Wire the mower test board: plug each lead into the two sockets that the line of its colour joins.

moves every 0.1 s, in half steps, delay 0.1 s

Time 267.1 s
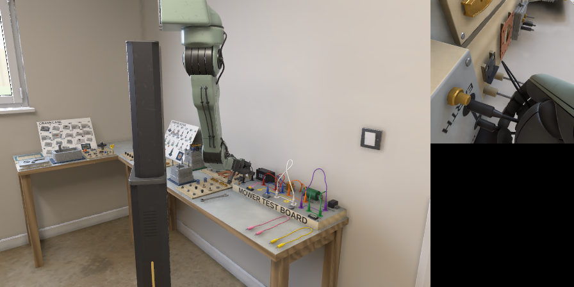C514 R555650685586544526471500596000t519548629i526563631m509553579r486550570e498586565

R500492500t506521486r500500499
R501506497t507522486i505480485m500500499
R499522494t507523485i505479484r500501499
R500532493m500500498r500501499
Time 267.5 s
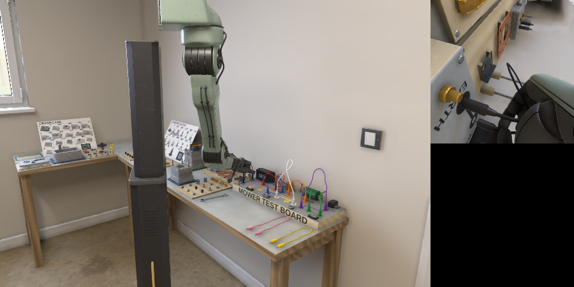C514 R556650686586543526472499596000t519548629i525563631m509554578r486551569e498585566

R500538493t507523484
R500544488t507524484i505478483
R500544488
Rt508523485i505478484
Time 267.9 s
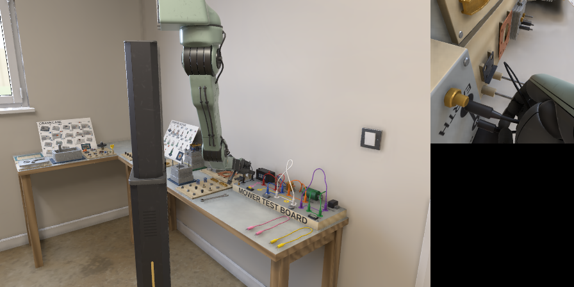C514 R555651686587543526471499596000t518549628i525563631m509554577r486551569e499584569

R501528490
R502512492t509524485i505478484
R501504495i505477483
R500498496t509525484r500500499
